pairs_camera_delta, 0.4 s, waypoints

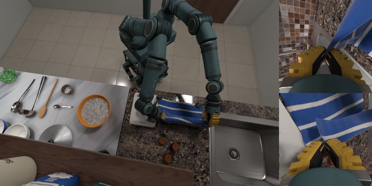R 127 139 747, 55 39 74, 77 11 -63, 0. L 387 162 674, 2 98 20, 2 -20 98, 0. Camera 840, -3 -34 -94

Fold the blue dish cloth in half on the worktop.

R: position x=+3 y=-23 z=+12 rotation rx=-1.0 ry=-2.5 rz=-1.0 grip=-1 | L: position x=+6 y=-41 z=+23 rotation rx=+6.2 ry=+3.8 rz=+5.9
